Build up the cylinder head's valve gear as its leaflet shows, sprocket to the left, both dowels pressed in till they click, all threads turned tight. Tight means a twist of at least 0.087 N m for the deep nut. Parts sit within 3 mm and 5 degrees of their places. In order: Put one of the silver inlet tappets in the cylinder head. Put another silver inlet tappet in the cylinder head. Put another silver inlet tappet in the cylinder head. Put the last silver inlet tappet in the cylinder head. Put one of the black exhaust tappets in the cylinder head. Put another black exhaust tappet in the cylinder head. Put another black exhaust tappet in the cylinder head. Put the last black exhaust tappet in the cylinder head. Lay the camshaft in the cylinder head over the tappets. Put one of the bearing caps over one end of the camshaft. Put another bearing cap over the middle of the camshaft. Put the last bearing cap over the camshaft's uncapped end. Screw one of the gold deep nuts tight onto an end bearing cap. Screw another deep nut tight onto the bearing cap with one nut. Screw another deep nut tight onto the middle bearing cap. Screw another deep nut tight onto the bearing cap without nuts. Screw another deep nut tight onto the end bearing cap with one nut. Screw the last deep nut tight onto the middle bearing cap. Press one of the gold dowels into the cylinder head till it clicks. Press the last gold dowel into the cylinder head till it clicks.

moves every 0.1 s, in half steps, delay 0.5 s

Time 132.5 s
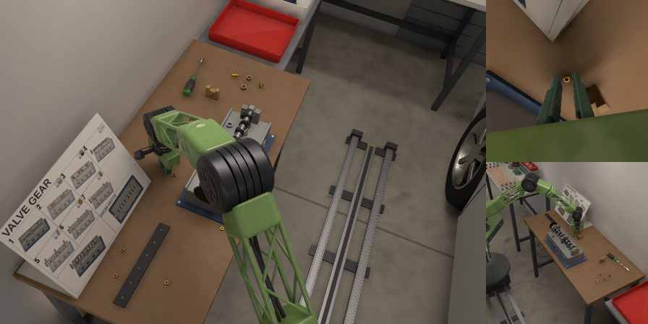C554 R465803458500600500436500577020e512675374

R500490500
R500478500
R503464502
R509446507500498500500
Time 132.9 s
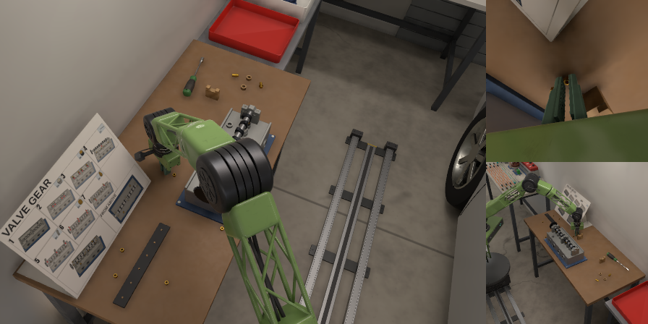C554 R465804458500600500436500577009e512676374

R521434516500496500500
R541430529500494500500
R560438544500492500500
R574450555500490500500
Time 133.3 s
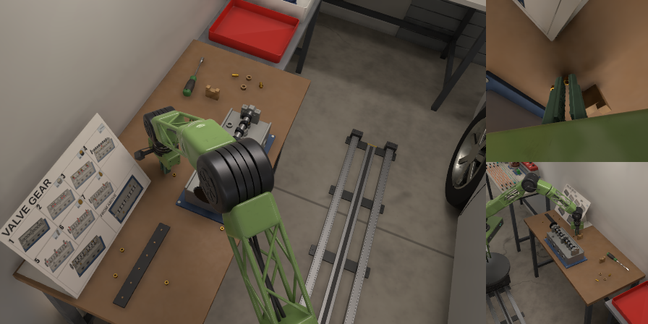C554 R465800458500600500436500577009e513673373

R580458560500488500500
R583460562500488500500
R583462562500488500500
R582462561500488500500
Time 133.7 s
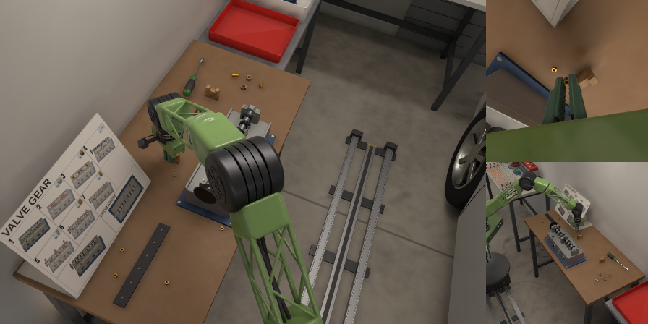C554 R472786463500600500433500574009e520669372

R582460561501488498500
R582462561501488498500
R582462561500488500500
R579464559500488500500
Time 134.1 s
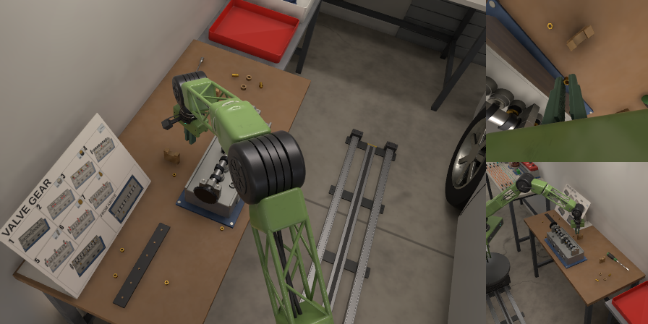C554 R489777476500600500427500568009e531669378

R574468555500490500500
R568480550500490500500
R561490545500492500500
R549500535501494498500
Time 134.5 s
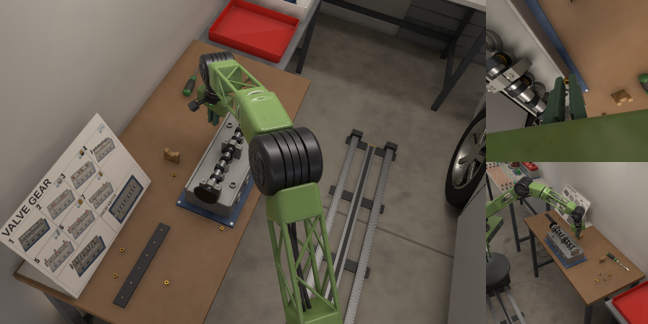C554 R507768489500600500421500561009e541673384

R533506526501494498500
R517506514
R508506506
R502504501
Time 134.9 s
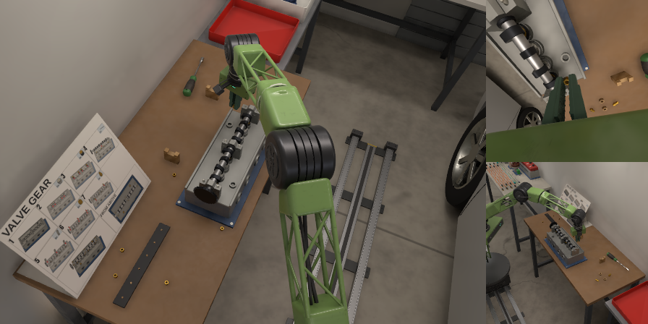C554 R524762502499600500416500554009e549679391

hold
hold
hold
hold
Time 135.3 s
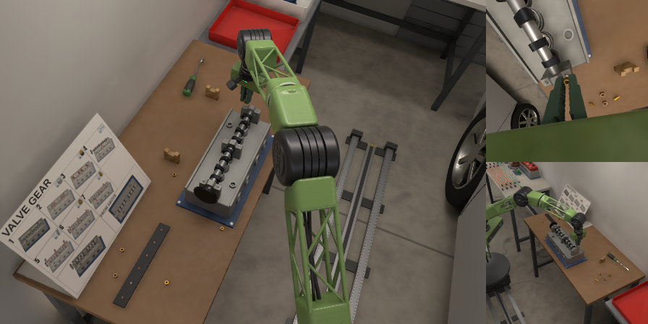C554 R529763506500600500415500552009e551682394

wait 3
R500510500
R500518500
R500520500
R500514500
R500510500
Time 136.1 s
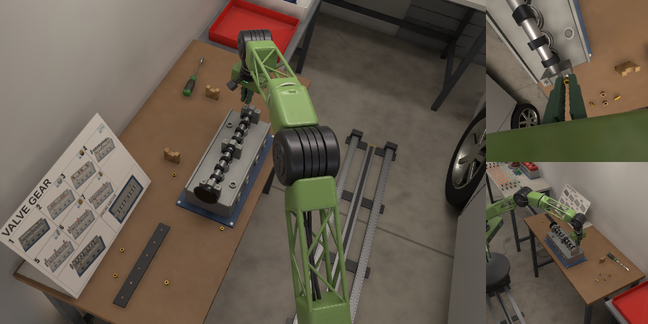C554 R529763506500600500415500552009e551682394

R500506500
R500502500
hold
hold
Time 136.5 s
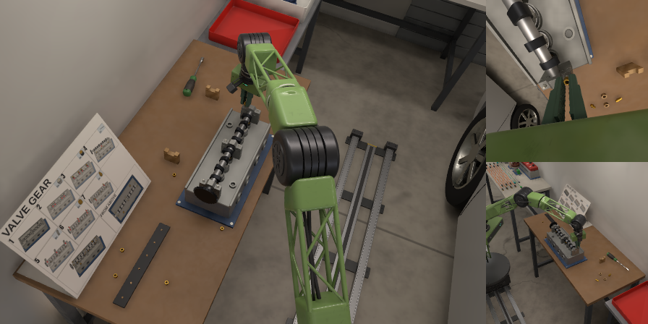C554 R529767506500600500415500552009e551682394

R500502500500534500500
R500502500500568500500
R500502500500580500500
R500502500500580500500
R500502500500580500500
R501502498500580500500
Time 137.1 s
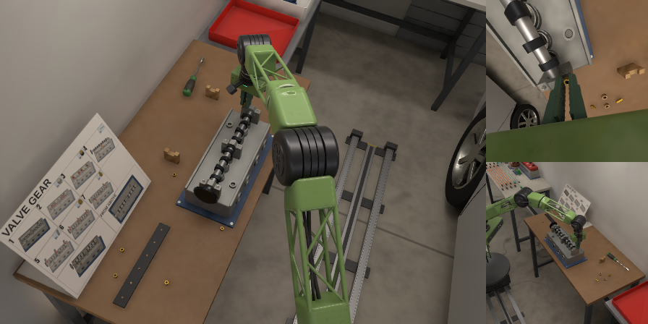C554 R529767506500600500416500555009e551683394

R501502498500580500500
R501502498500580500500
R501502498500580500500
R501502498500580500500
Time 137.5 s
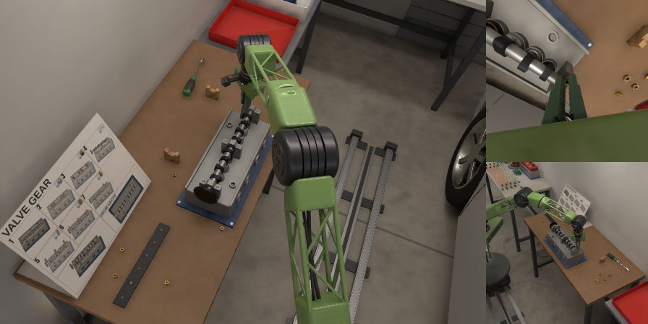C554 R529767506500600500461500592009e551683394

R501502498500582500500
R501502498500582500500
R501502498500580500500
R501502498500580500500
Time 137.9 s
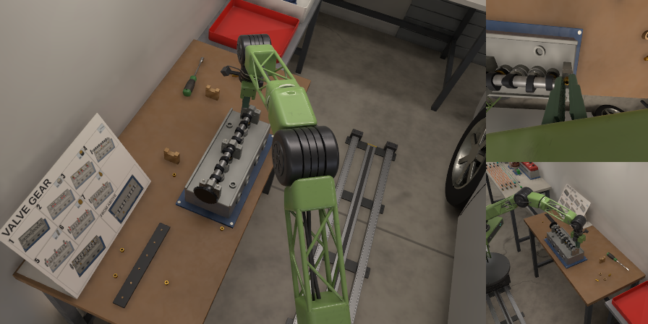C554 R529767506500600500520500598009e551683394

R500502497500580500500
R500502497500580500500
R500502497500580500500
R501502498500580500500
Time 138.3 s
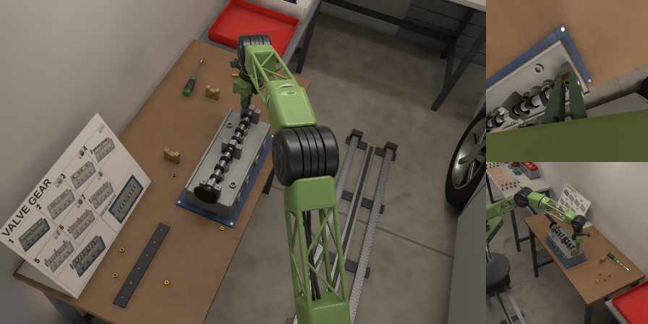C554 R529768506500600500573500568009e551683394

R500502497499580502500
R498502499499580502500
R498502499500582500500
R498502499500582500500
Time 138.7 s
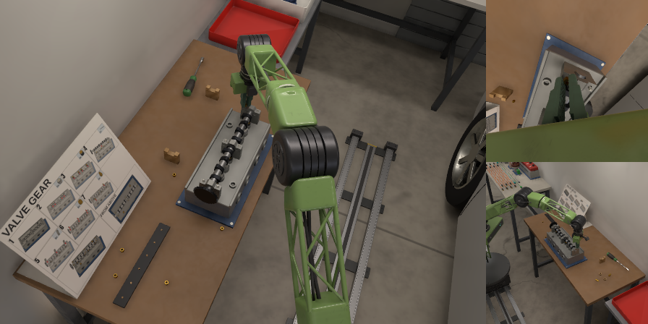C554 R529768506500600500599500515009e551682394

R498502499500580500500
R498502499500580500500
R498502499499580502500
R500502500499580502500
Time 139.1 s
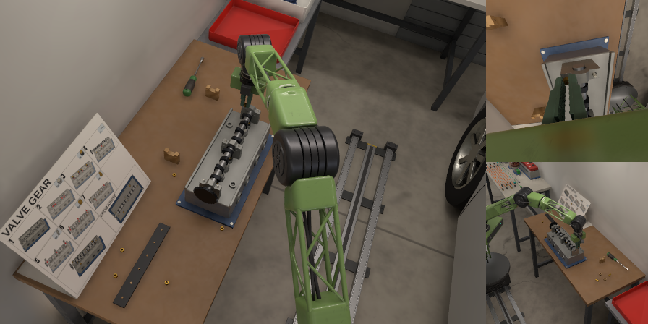C554 R529768506500600500590500456009e551683394

R500502500500580500500
R498502499500580500500
R497502500502580501500
R500502500502580501500
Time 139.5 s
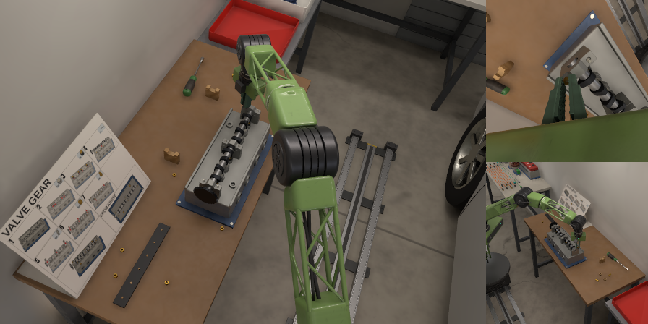C554 R529768506500600500548500412009e551683394

R500502500502580501500
R500502500500580500500
R500502500500580500500
R500502500500580500500
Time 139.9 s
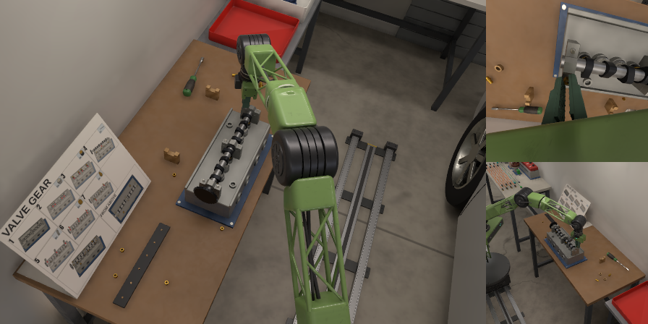C554 R529768506500600500490500401009e551683394

R500502500500578500510
R500500500500552500508
hold
R500502500
